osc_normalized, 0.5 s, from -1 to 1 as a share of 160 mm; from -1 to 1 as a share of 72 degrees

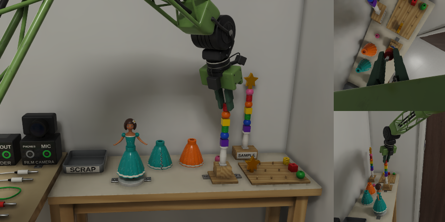R 936 17 216, 37 1 -93, 2 -100 0, 20. Base. Camera 173 -495 465, 68 68 -27, 71 -70 1

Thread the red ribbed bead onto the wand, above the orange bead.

[0.001, 0.000, -0.006, -0.005, 0.004, 0.000, 0.26, 0.000, 0.000, 0.000]
